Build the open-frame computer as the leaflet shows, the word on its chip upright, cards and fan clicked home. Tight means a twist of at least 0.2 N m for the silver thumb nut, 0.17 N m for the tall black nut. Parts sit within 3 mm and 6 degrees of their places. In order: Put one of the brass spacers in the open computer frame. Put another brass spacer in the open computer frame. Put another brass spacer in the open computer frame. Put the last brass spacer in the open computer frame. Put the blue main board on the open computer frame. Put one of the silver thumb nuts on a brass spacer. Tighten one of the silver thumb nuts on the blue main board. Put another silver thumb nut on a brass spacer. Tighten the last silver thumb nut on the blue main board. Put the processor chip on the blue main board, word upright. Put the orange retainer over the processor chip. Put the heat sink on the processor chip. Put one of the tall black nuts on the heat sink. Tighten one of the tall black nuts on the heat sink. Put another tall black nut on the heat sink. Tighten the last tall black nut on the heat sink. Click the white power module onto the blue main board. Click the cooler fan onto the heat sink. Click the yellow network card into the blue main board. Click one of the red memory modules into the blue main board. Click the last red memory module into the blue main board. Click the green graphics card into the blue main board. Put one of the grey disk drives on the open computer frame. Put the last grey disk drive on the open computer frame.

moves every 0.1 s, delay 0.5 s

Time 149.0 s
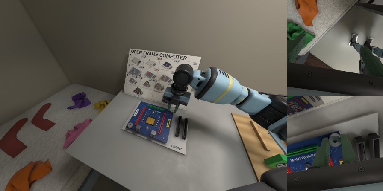C542 R537606336499600500589501455023e602565297 L374592265500600500599500517110e355548192

R500492500
R501483500500499500500
R507475498500494500500
R517472497500489500500e513479496
R533476494500486500500e528476486
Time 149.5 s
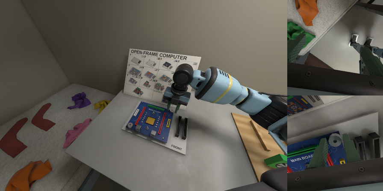C542 R537606336499600500589501454031e602565297 L374592265500600500599500517110e355548192

R546484491500484500507e536484477
R552491488500482500500e537492472
R552495486500482500500e538495467
R551498484499482500500e536495464
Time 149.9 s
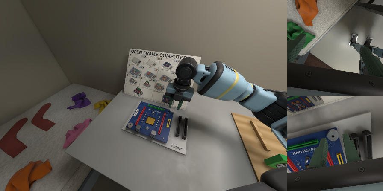C542 R541597335499600500593501462031e605559296 L374592265500600500599500517110e355548192

R550497482500482500500
R550497480500482500500
R550498477500483499500
R548497476500483499500
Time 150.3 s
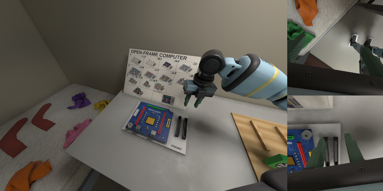C542 R562592330499600500599501487038e621554284 L374592265500600500599500517110e355548192

R547497474499482500500
R545497471499482500500
R544497469500482500500
R543497467500482500500
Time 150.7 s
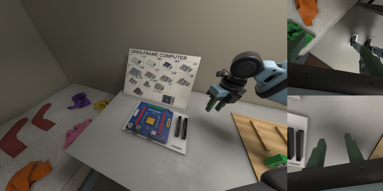C542 R584591321500600500599500514038e635551266 L374592265500600500599500517110e355548192

R541497465500482500500e508491446
R539498463500482500500
R537497462500482500500
R536497460500482499500
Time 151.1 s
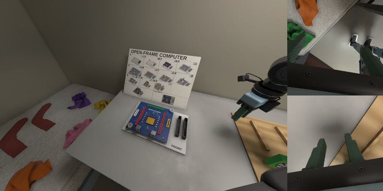C542 R603589308500600500592500540038e643547244 L374592265500600500599500517110e355548192

R534497458500482499500
R532497456500482500500e488496448
R530497455500482500500e485500451
R528497454500482500500e483504454
